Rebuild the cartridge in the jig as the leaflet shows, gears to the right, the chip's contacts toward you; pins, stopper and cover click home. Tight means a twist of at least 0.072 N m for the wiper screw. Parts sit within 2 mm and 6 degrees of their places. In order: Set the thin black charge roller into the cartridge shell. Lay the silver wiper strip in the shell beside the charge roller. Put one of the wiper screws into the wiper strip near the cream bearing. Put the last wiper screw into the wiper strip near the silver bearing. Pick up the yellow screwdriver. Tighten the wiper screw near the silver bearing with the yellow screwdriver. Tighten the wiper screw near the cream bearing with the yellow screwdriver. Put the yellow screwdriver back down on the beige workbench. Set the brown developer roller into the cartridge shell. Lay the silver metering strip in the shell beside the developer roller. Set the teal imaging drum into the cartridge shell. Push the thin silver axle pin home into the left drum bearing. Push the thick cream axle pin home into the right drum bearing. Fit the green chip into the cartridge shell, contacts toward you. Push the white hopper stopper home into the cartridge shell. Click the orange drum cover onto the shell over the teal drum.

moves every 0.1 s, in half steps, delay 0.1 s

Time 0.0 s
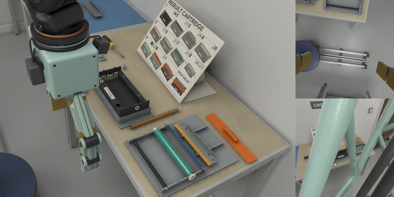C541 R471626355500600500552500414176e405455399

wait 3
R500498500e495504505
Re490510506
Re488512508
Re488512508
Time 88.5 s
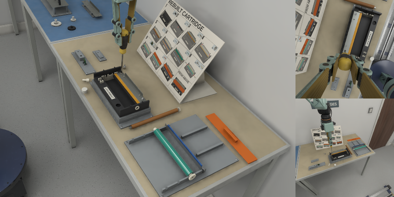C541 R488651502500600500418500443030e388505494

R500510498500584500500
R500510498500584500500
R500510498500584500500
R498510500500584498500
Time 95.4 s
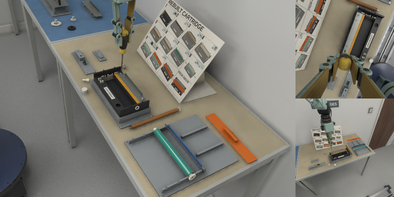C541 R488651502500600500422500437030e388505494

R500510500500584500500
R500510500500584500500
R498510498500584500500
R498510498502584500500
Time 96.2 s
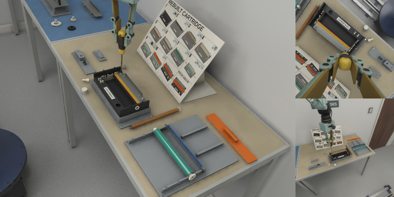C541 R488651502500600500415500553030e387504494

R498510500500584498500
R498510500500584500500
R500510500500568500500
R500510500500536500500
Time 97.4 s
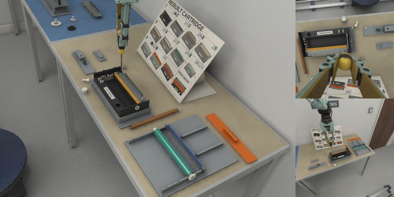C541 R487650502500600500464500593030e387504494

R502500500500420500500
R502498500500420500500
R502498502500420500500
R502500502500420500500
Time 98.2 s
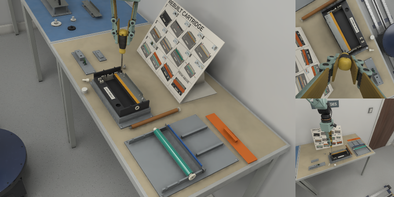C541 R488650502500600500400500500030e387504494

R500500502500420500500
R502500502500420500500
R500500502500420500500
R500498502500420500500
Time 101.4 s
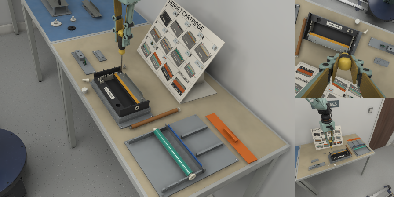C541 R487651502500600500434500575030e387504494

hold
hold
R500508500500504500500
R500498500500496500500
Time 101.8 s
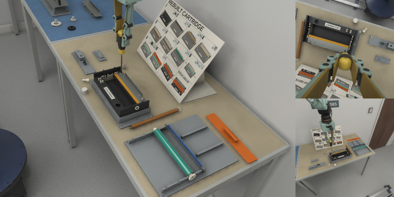C541 R487651502500600500437500577030e387504494

R500486500500486500500
R503470495500470500500
R506464489500452500500
R508478483500436500500
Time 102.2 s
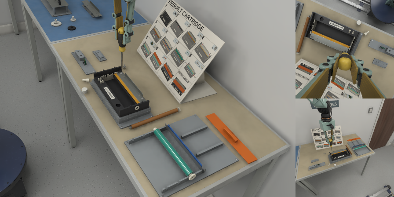C541 R488647501500600500425500566030e386504494

R510494482500428500500
R512500480500424500500
R511500480500424500500
R511500480498424500500
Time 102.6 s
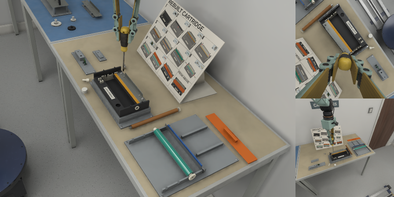C541 R490645497500600500401500517030e386504492

R510500482498424500500
R510500482498424500500
R510498482500424500500
R510498482500424500500
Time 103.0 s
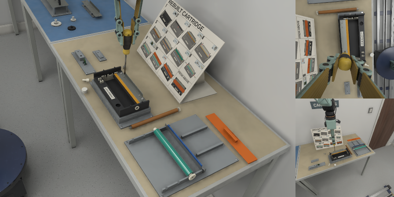C541 R492645493500600500408500461030e388505490

R512498480500422500500
R511500480500420500500
R511500480498420500500
R511500480498420498500
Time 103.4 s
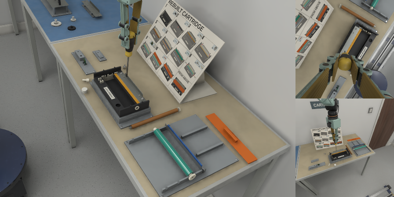C541 R495645489499600500446500416030e390506489

R511500480500420500500
R511500480500420500500
R512500480500420500500
R511500480498420500500
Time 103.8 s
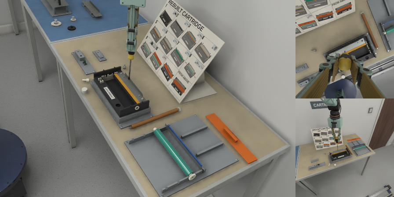C541 R497645485500600500503500400030e392507487

R511500480498420500500
R512498480498420500500
R512498480500420498500
R511500480500420500500
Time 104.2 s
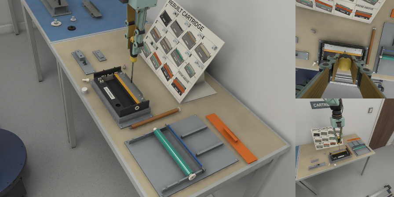C541 R500645480500600500559500419030e394508485

R511500480500420500500
R511500480498420500500
R511500480498420500500
R511500480500420500500
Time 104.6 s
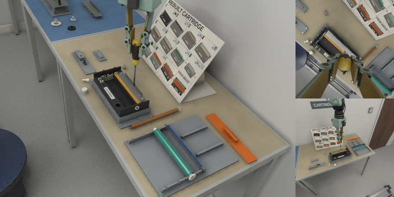C541 R502645476500600500594500467030e395509483

R512500480500420500500
R511500480500420500500
R511498480500420498500
R511498480500420498500
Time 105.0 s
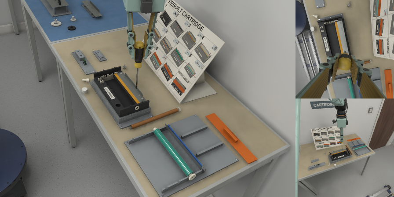C541 R504645472500600500596500527030e398511481

R512498480498420500500
R512500480498420500500
R511502480498422500500
R511504480500424500500
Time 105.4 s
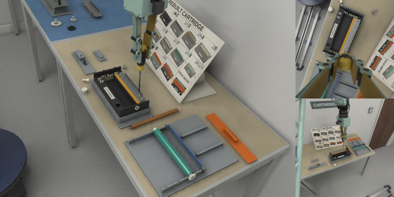C541 R507645467500600500564500577030e399512479

R507512485500440500500
R504520491500466500500
R500518498500486498500
hold
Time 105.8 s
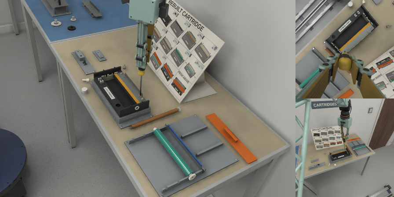C541 R508648464500600500532500595030e402513477

R500500500
hold
hold
R502500500500522502500
R504500499500548502500
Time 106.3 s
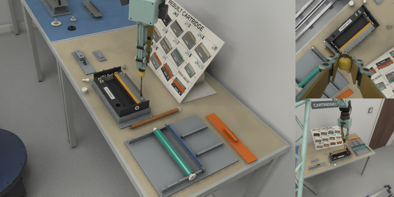C541 R508648464501600500531500595030e402513477

R506502499500566500500
R504502499500576500500
R504502499500580500500
R507502497500578500500
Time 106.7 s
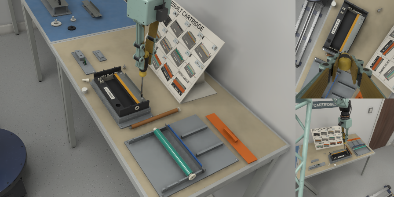C541 R509648464500600500570500571030e403514477

R504502499500566500500
R504506499500552500500
R502510500500528500500
R500512500500514500500
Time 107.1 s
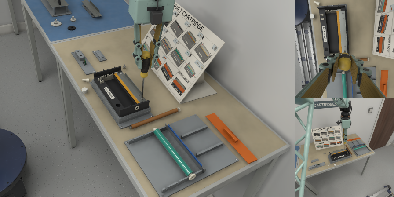C541 R510649464500600500596500529030e404515477

R498508500500534500500
R500506500500564500500
R502506502500578500500
R500506502500580500500
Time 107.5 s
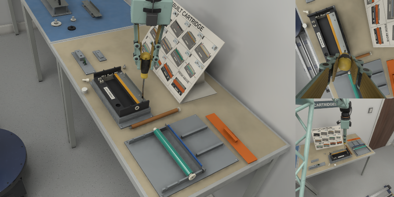C541 R510650464500600501600500501030e404515476

R500506502500580500500
R500506500500580500500
R502506500500582500500
R500506500500582500500
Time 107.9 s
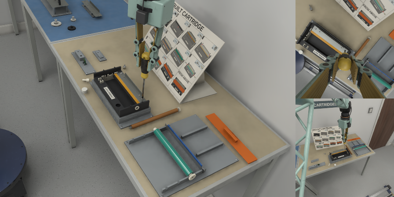C541 R510650464500600500583500444030e404515477

R500506500500580500500
R500506500500580500500
R500506500500580500500
R502506500500580500500
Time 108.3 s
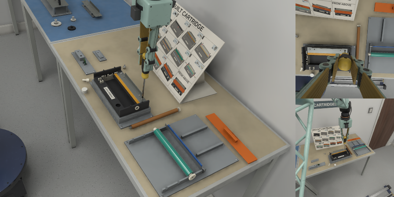C541 R511650464500600500536500407030e404515477

R500506500500580500500
R500506500500580500500
R500506500500580500500
R500506500500582500500
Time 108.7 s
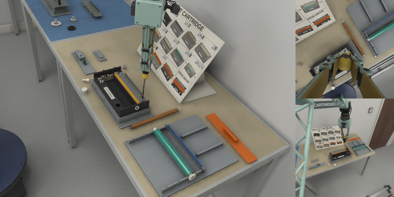C541 R511650464500600500477500403030e404515477

R500506498500582500500
R500506498500580500500
R500506498502580500500
R500506500500580500500
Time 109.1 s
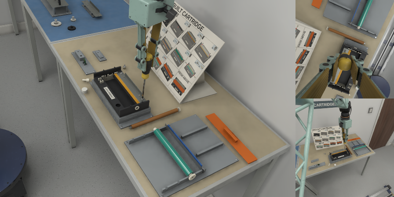C541 R511650464500600500425500434030e405516477

R498506500500580498500
R500506500500580500500
R500506498502582500500
R500506498502582500500
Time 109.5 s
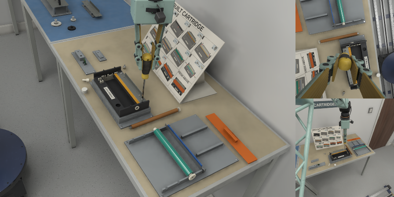C541 R511650464500600499401500487030e405516477

R498506498500580498500
R498506500500580498500
R500506500500580500500
R500508500500580500500
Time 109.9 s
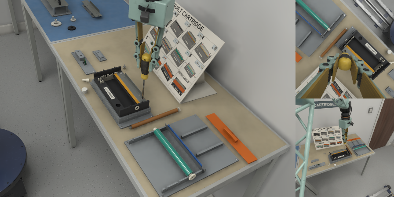C541 R511650464500600500411500547030e405516477

R500508500500580500500
R498508500500580498500
R498508500500580498500
R500508500500580500500
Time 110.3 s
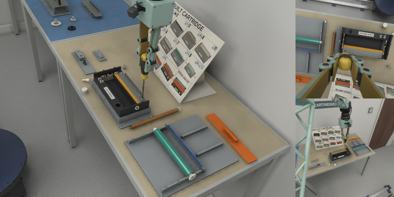C541 R511650463500600500453500588030e405516477

R500508500500560500500
R500508500500528500500
hold
hold
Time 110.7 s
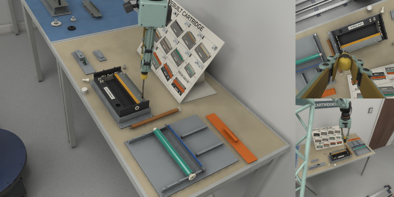C541 R510650463500600500494500600030e405516476

R500500500500496500500
R498494500500490498500
R500492500500462500500
R500494500500434500500
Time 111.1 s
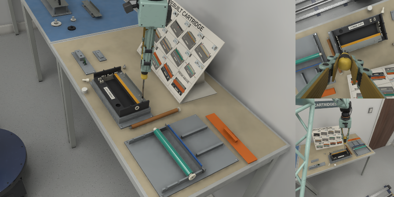C541 R511650463500600500491500600030e404516476

R502500500500422500500
R502500500500420500500
R502498500500420500500
R502498500500420500500
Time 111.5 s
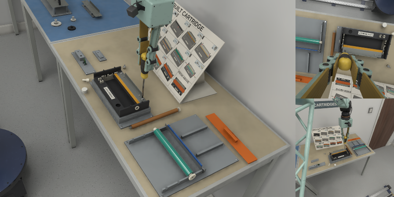C541 R511649463500600500441500581030e404515476

R502498500500420500500
R502500500500420500500
R500500500500418500500
R500500502500418500500
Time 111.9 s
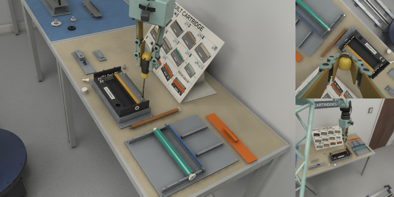C541 R511649464500600500406500533030e405516477

R500500502500420500500
R502500502500420500500
R502498500500420500500
R500500500500418500500
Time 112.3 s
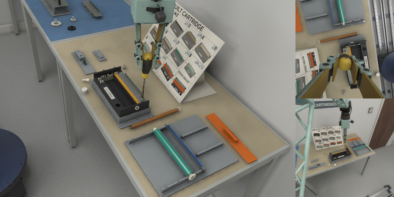C541 R511649464500600500404500473030e405516477

R500500502500418500500
R500500502500420500500
R500498502500420500500
R498500500500418500500
